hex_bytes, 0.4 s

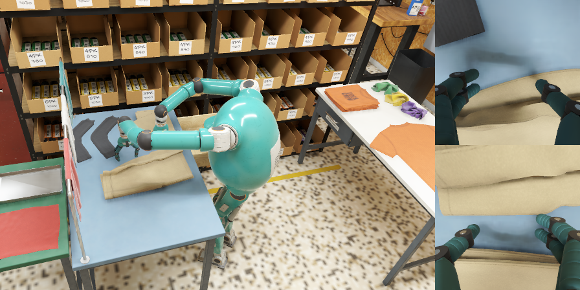R -189 1444 1655, 1 100 0, -87 1 -49, 80, tips 0 -49 146, 12 48 147, -12 48 147. L -364 1446 1530, 0 100 -2, 94 1 35, 80, tips 0 49 146, 12 -48 147, -12 -48 147. Base. Camera 2279, 6 65 76, 100 -10 0

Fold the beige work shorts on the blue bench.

7E77D07017FE7FE83A5E38008008008008008008008008007F88257128008008005C9800800800800800800800800800800800800
